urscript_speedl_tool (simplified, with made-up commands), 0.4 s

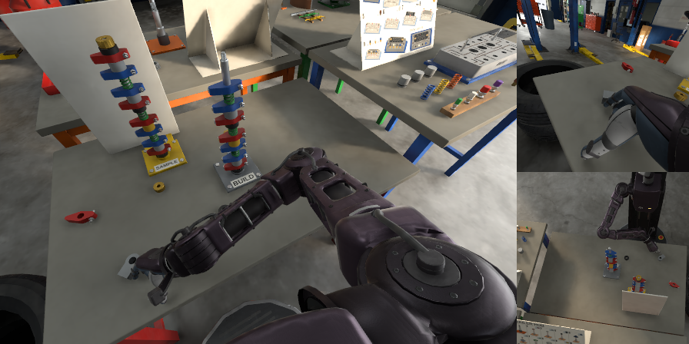R -238 527 94, -27 87 -42, -85 0 53, 51, tips 13 -4 105, 13 83 105, 6 36 62, -8 34 55, -18 33 50. Base. Head -28 52. Camera 1265, 0 79 61, 100 0 0

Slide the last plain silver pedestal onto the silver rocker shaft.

speedl(in_tool([0.028, 0.067, 0.020, 0.00, 0.00, 0.00]), a=5)
rq_move(91)
set_thumb([0.000, 0.000, 0.000])
set_index([0.000, 0.000, 0.000])
set_middle([0.000, 0.000, 0.000])
set_ring([0.000, 0.000, 0.000])
set_little([0.000, 0.000, 0.000])
set_base([0.000, 0.000, 0.000])
set_head([0.00, 0.00])
